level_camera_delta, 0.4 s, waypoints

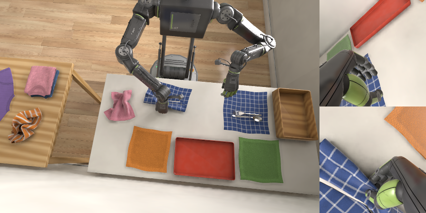R 35 1104 346, 4 88 47, -7 47 -88, 2, tips 15 38 123, 21 55 126, 4 55 125, -13 51 122, -27 52 109. L 387 994 404, 1 100 0, 10 0 99, 30, tips 15 -24 124, 21 -69 125, 4 -70 125, -12 -70 122, -28 -72 109. Base. Camera 1125, 0 96 29, 100 0 0

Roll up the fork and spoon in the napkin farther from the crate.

R497497480491495500498t501515495i499490497m500497499r500498500l500499500 L501500499499500501499t500501500i500499500m500499500r500500500l500500500 B501499500
